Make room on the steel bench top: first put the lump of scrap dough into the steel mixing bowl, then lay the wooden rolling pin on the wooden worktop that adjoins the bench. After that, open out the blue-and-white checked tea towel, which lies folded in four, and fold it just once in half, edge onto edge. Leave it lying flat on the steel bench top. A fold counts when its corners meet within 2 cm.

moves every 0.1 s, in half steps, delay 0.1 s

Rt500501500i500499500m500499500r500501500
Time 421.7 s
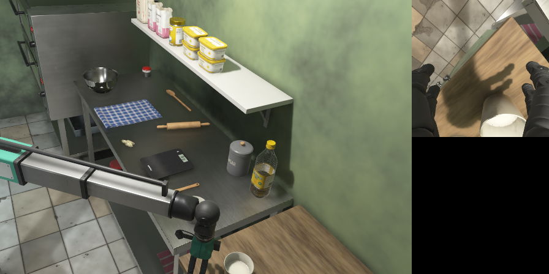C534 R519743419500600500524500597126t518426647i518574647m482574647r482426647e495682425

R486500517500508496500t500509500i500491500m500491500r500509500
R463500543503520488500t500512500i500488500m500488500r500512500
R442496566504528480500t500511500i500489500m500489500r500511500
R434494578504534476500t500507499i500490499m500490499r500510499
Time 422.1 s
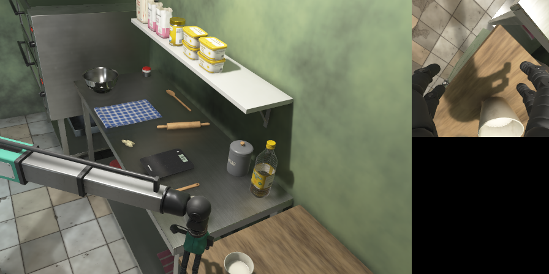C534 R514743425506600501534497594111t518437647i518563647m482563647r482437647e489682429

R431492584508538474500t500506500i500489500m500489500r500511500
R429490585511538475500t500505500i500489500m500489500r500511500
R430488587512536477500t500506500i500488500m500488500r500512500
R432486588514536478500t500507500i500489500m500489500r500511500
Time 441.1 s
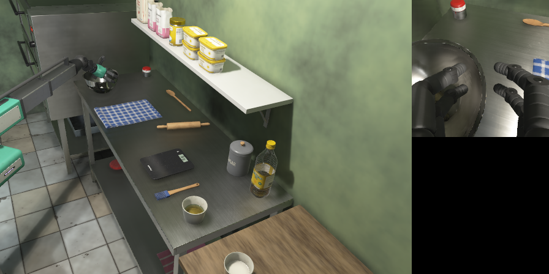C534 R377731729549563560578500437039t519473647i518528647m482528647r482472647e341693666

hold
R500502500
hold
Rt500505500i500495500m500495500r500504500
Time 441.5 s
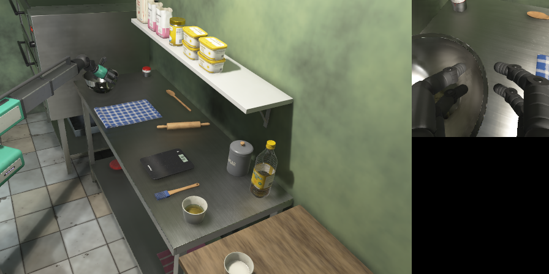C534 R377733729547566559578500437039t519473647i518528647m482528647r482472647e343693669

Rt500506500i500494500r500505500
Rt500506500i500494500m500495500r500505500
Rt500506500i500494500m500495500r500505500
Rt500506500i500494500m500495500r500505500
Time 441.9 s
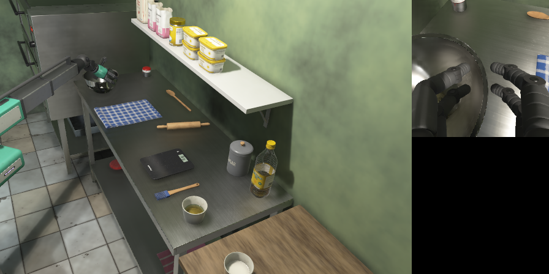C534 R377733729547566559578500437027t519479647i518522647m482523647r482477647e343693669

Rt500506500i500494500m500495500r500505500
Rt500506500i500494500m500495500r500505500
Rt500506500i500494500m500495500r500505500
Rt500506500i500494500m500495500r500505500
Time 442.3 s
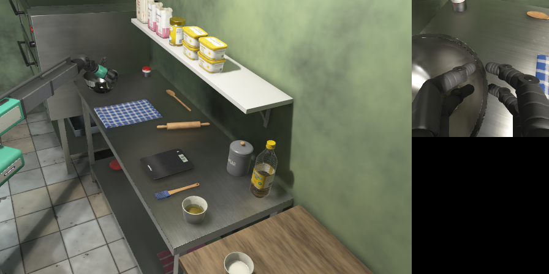C534 R377733729547566559578500437012t519487647i518515647m482517647r482483647e343693669

Rt500506500i500494500m500494500r500505500
Rt500506500i500494500m500494500r500505500
Ri500494500m500494500r500505500
Rm500494500r500505500
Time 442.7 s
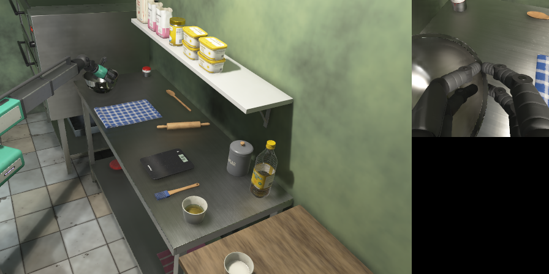C534 R377733729547566559578500437000t519494647i518508647m482511647r482489647e343693669

Rt500502499i500496499m500499500r500505500
Rt500503499m500497499r500501500
Rt500506497i500492496m500493497r500505497
Rm500493497
hold
R497500508i500492497r500505498
R493500523
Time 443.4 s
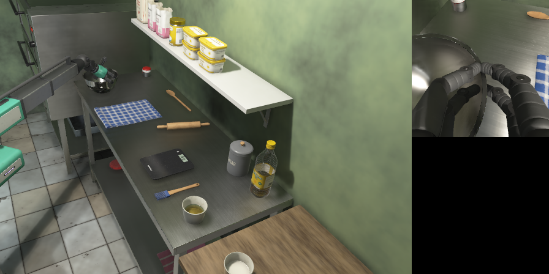C534 R377733729547566559578500437000t519495647i518507647m482508647r482492646e343693669

R489500534i500493497
R488502536
R492500526t500504498
R497500512
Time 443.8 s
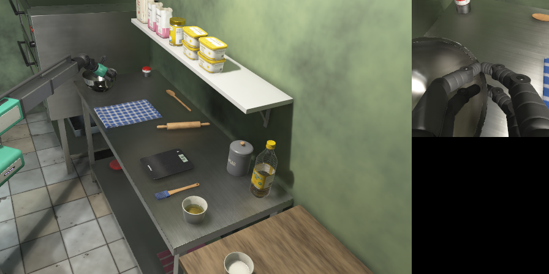C534 R375733735547566559578500438000t519495647i518507647m482508647r482492646e341693675

Ri500494497
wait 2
Rt500501498i500497498m500496498r500503499
Rt500492499i500506499m500504499r500495500
Rt500483500i500516500m500513500r500487501
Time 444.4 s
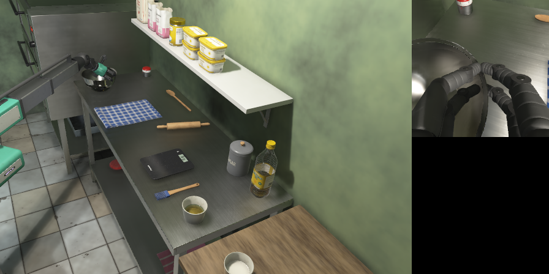C534 R375733737547566559578500438000t519494647i518507647m482508647r482492646e341693676

Rt500483500i500517500m500514500r500486500
Rt500489500
Rt500496500r500495500
Ri500502500
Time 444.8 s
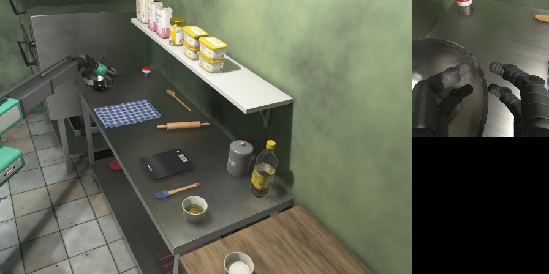C534 R375733737547566559578500438030t519477646i518522646m482521647r482479646e341693676

hold
Rt500501500i500499500
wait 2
R499496498t500499500i500501500m500502500r500498500
R501478497509500491500t500491500i500510500m500510500r500490500
R506458493520496482500t500482500i500518500m500518500r500482500
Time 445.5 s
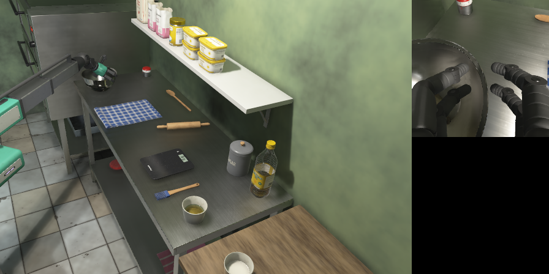C534 R375733737547566559578500437031t519476646i518523646m482523647r482477647e341692676

R521450478520486476500i500516500m500516500r500484500
R544452460513476470500
R564470447499468470500t500497500
R576492439488464473500r500498500
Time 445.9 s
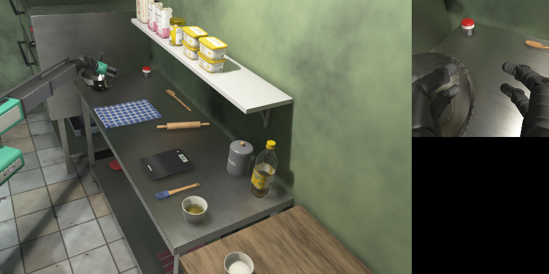C534 R380723732550549571584493446065t519459646i518540646m482540647r482460647e343692664

R581502437483464473500
R581502437483464473500
R579502438485464472500
R581502437486464469500
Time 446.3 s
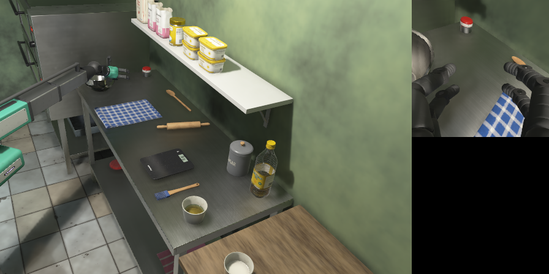C534 R397722719540548578591470472068t519458646i518542646m482541647r482458647e364692647

R581500437488462468500
R581502437489462470500
R582504439489464470500
R584508438488464468500
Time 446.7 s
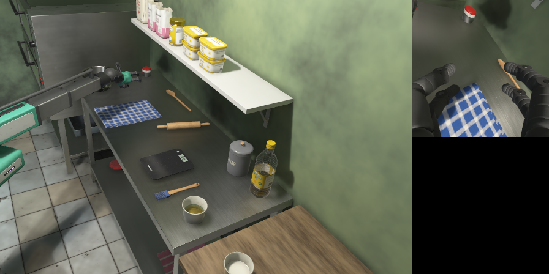C534 R415722705528548583586449501068t519458646i518542646m482541647r482458647e386692632

R588514438486464469500
R593518438482464471500
R594522440480464472500
R594524440481462473500
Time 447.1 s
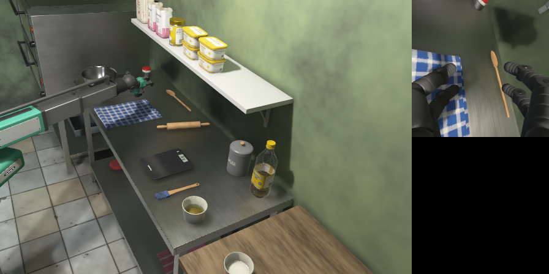C534 R435725691516552584568432529068t519458646i518542646m482541647r482458647e409693619

R596524441481462473500
R596524441482462475500
R595522439485460476500
R595520439487460475500
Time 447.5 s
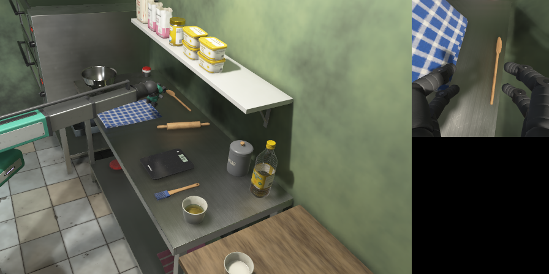C534 R455730677503561579541427554068t519458646i518542646m482541647r482458647e436693611

R595518439487458477500
R596516441490458478500
R596514441493458479500
R591514443496458482500
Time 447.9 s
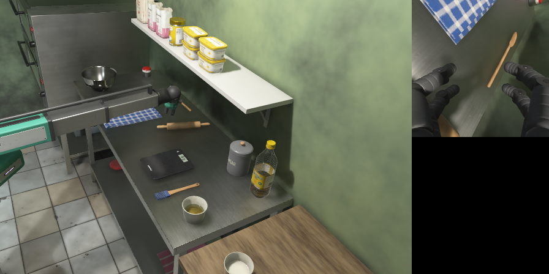C534 R477734663490568573508428569068t519458646i518542646m482541647r482458647e463692603

R579512451497462484500
R563508460497470488500
R534504478498484495500
R510502493499496498500
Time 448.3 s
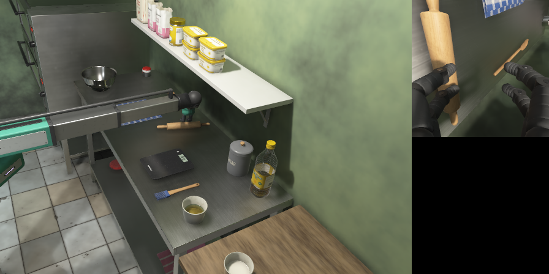C534 R494737652479572567479430568068t519458646i518542646m482541647r482458647e486693598

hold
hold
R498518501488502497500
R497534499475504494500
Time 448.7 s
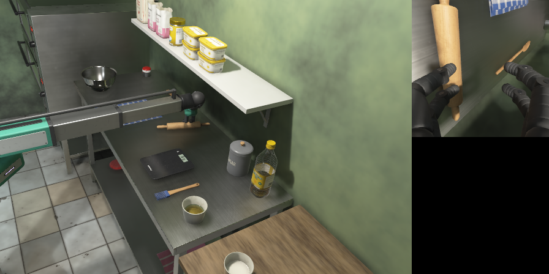C534 R495737651478572566477431568068t519458646i518542646m482541647r482458647e488692597

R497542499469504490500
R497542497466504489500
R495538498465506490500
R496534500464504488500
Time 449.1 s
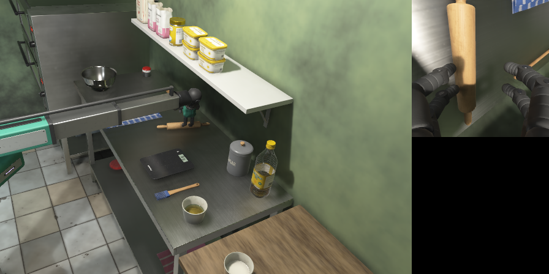C534 R495745650485586549475449582068t519458646i518542646m482541647r482458647e484693606

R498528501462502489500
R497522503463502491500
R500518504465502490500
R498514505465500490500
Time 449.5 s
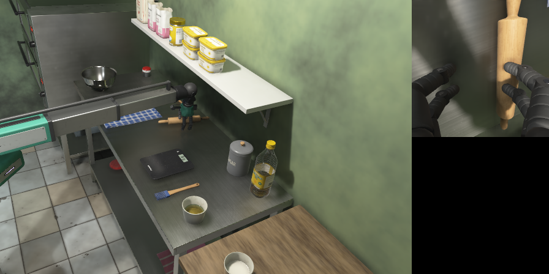C534 R494752649493597523475476594067t519458646i518541646m482541647r482458647e479692620

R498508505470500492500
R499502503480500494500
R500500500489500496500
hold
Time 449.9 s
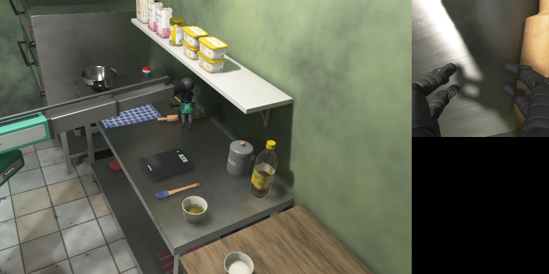C534 R494754650500600502474498597068t519458646i518542646m482541647r482458647e476693632

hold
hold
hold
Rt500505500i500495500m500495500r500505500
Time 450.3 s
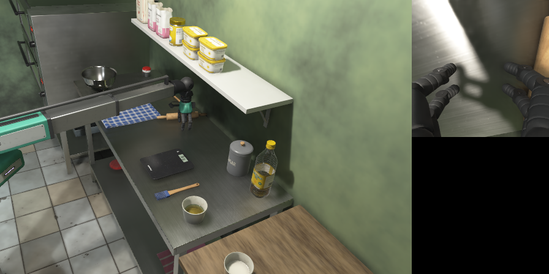C534 R494754649500600500474500597068t519458646i518542646m482541647r482458647e475693633

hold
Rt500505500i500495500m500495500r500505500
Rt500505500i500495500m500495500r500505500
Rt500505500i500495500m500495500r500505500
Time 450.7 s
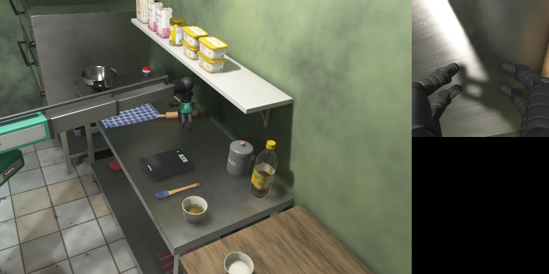C534 R494754649500600500474500597059t519463647i518537646m482537647r482463647e475693633

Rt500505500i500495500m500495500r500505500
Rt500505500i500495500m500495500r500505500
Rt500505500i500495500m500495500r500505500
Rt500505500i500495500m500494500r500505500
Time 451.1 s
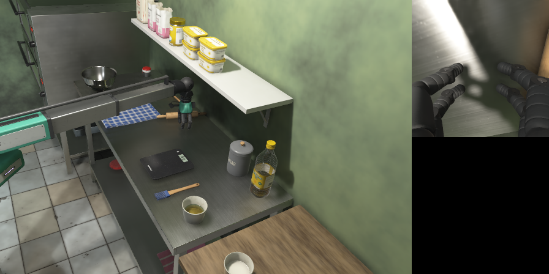C534 R494754649500600500474500597047t519469647i518532647m482531647r482468647e475693633

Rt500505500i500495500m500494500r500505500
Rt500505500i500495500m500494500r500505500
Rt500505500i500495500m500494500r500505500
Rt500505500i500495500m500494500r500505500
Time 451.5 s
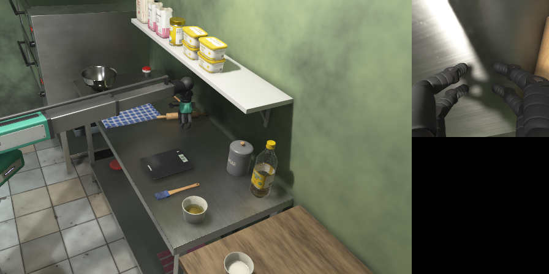C534 R494754649500600500474500597034t519476647i518526647m482525647r482474647e475693633

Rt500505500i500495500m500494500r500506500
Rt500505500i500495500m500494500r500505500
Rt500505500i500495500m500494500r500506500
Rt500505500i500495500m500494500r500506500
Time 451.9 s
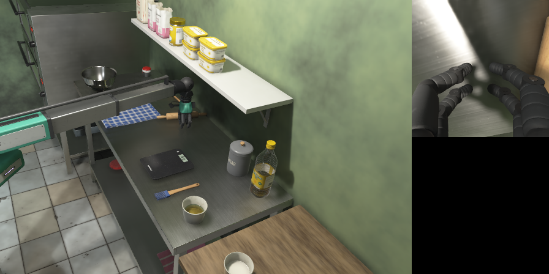C534 R494754649500600500474500597022t519482647i518520647m482518647r482481647e475693633

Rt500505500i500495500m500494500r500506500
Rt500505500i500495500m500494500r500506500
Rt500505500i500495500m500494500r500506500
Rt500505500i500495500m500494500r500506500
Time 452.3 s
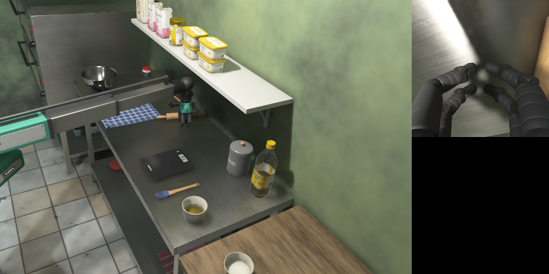C534 R494754649500600500474500597010t519489647i518514647m482511647r482487647e475693633

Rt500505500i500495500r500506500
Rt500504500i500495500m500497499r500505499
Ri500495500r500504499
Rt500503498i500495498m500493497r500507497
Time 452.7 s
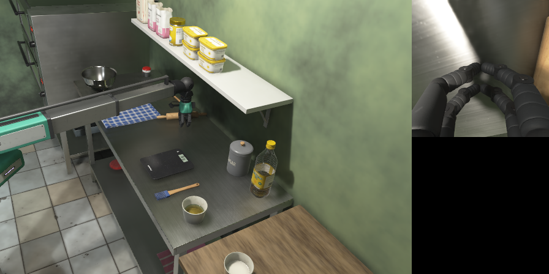C534 R494754649500600500474500597000t519494647i518509647m482506648r482493647e475693633

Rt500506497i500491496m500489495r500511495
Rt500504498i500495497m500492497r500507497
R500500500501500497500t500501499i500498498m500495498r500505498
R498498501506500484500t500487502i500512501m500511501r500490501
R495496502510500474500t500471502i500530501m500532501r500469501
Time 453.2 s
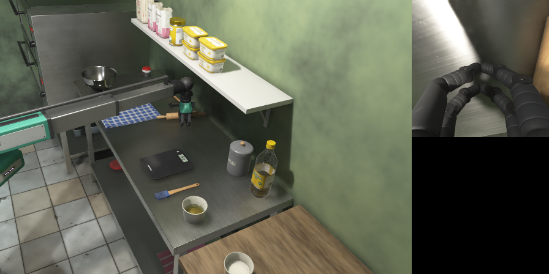C534 R495754650503600501474500597000t519494646i518508646m482506647r482493647e475693633

R494490501513500466500t500461500i500537501m500540500r500461500
R496484502514498463500i500528499
R494476501514498463500m500516498r500484498
R495470502514500463500i500506499
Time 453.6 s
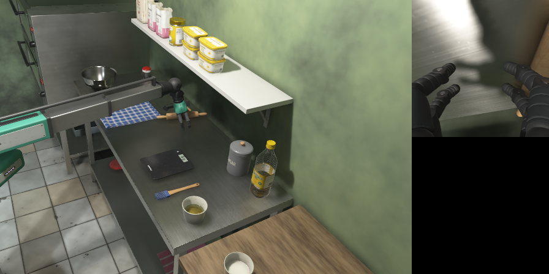C534 R494751650528595511473497596073t519455647i518543647m482544648r482457648e460693627

R495466502514500463500
R491466515513498466500
R486470542507498473500
R481478566502498479500
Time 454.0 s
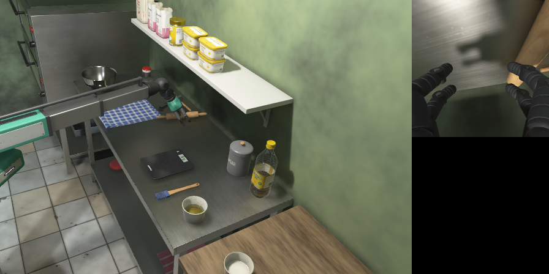C534 R493744653552583520471495596078t519453647i518547647m482547647r482453647e445692623

R479488580499498487500
R479494580498498495500
R482498572497498497500
R486500552
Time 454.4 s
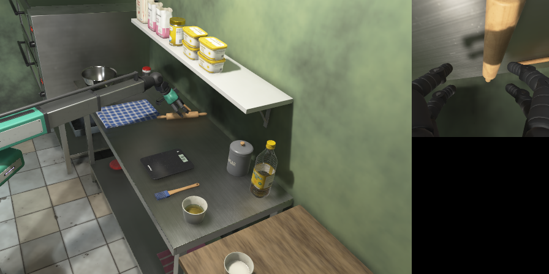C534 R489741670558579520469499595078t519453647i518547647m482547647r482453647e437692637

R494500525
hold
hold
R502516499495502513500
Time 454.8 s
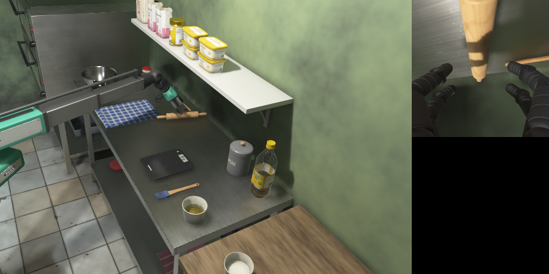C534 R487741675558579519469500595078t519453647i518547647m482547647r482453647e436692644

R504532500492502526500
R508538503489502534500
R507536501489502538500
R508532503489502538500
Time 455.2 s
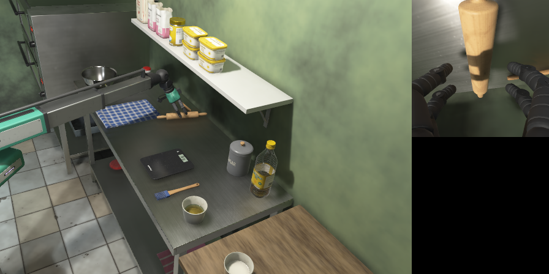C534 R488748675542590513471500596078t519453647i518547647m482547647r482453647e444692648

R507526501489500538500
R505520502489500538500
R507514501488500536500
R505508502490500531500
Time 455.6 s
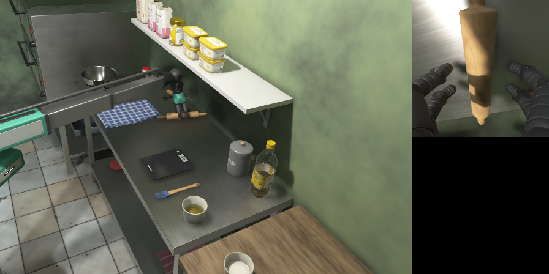C534 R489753675514599505471500596078t519453647i518547647m482547647r482453647e461692653

R503504501493500523500
R502500499497500512500
hold
R500500500
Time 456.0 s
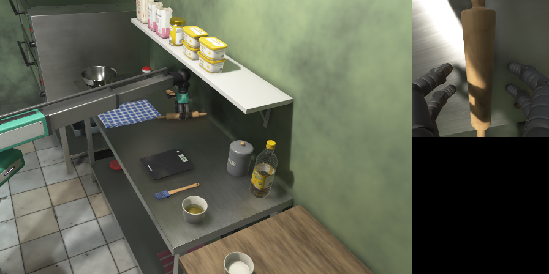C534 R489754675500600500471500596078t519453647i518547647m482547647r482453647e471693657

hold
Rt500505500i500496500m500496500r500504500
Ri500495500m500495500r500505500
Rt500505500i500495500m500495500r500505500
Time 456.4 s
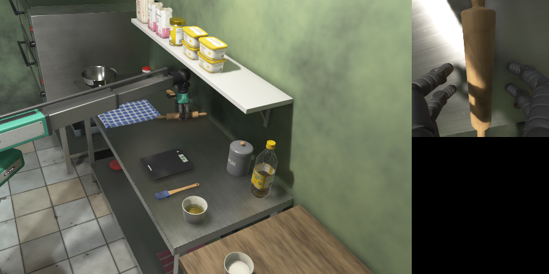C534 R489754675500600500471500596074t519456647i518545647m482546647r482455647e471693657

Rt500505500i500495500m500495500r500505500
Rt500505500i500495500m500495500r500505500
Rt500505500i500495500m500495500r500505500
Rt500505500i500495500m500495500r500505500
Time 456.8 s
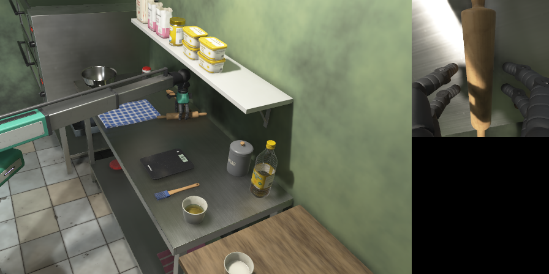C534 R489754675500600500471500596061t519462647i518539647m482540647r482461647e471693657

Rt500505500i500495500m500495500r500505500
Rt500505500i500495500m500495500r500505500
Rt500505500i500495500m500495500r500505500
Rt500505500i500495500m500495500r500505500
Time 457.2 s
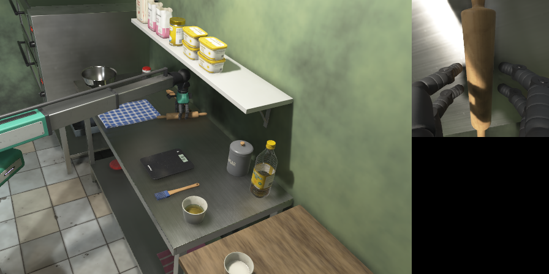C534 R489754675500600500471500596050t519468647i518533647m482534647r482466647e471693657

Rt500505500i500495500m500495500r500505500
Rt500505500i500495500m500495500r500505500
Rt500505500i500495500m500494500r500505500
Rt500505500i500495500m500494500r500505500
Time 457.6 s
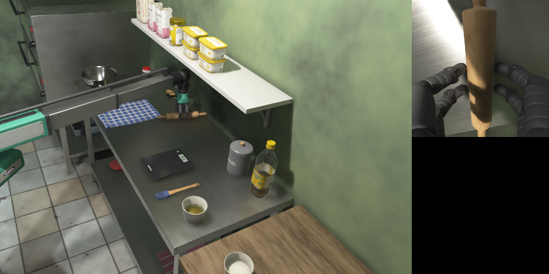C534 R489754675500600500471500596038t519474647i518528647m482528647r482472647e471693657

Rt500501500i500499500m500499500r500505500
Rt500502499i500498499m500497499r500502499
Rt500509497i500488496m500488496r500510497
Rt500516495i500478493m500478493r500519494
Rt500519493i500473490m500473490r500525490
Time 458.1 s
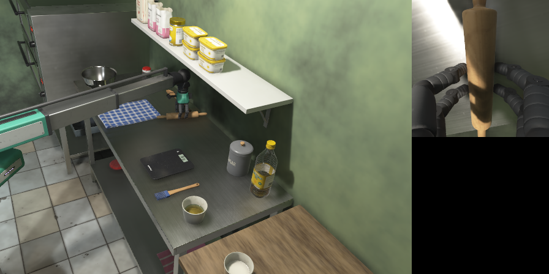C534 R489754675500600500471500596035t519476647i518526646m482526646r482475646e471693657

Ri500474491r500525491
Ri500475491m500475491
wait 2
R498498495510500502500
R494496487520500506500
R493492479531500510500
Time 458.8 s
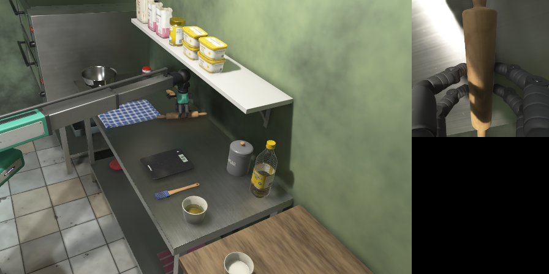C534 R489754675499600503471497596033t519476646i518525646m482525646r482476646e472692655

R492486477541500512500
R493478466545502512500
R492468453544506511500
R494462428543512507500
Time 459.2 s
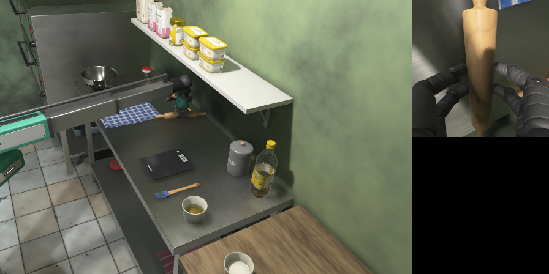C534 R487751670491595531473468591033t519476646i518525646m482525646r482476646e474693635

R496460403539516504500
R496462385533520500500
R498468380526524499500
R499470377522526499500
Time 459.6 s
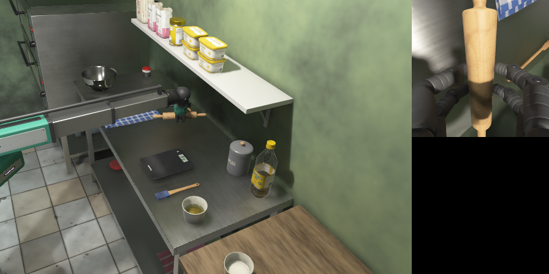C534 R486742651494581559485441579033t519476646i518525646m482525646r482476646e469693601

R502470378522526499500
R502470378522524499500
R502470378522522499500
R505470379522522501500
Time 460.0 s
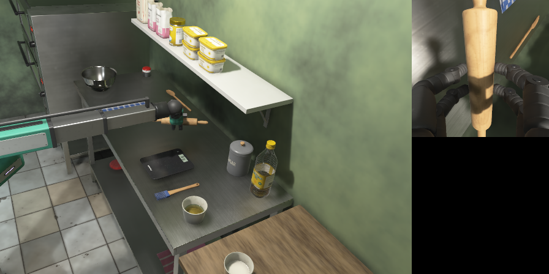C534 R487735624507570571499429570033t519476646i518525646m482525646r482476646e460692568

R507470380521524502500
R516476381516524502500
R523480382511526504500
R535490383506528504500
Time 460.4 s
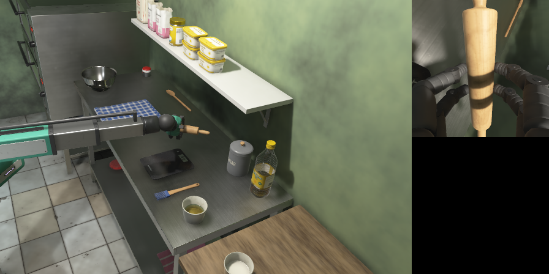C534 R489729597520558579511419557033t519476646i518525646m482525646r482476646e453693540

R543500386502528504500
R551508389497530503500
R558512395495534502500
R560512396494536501500
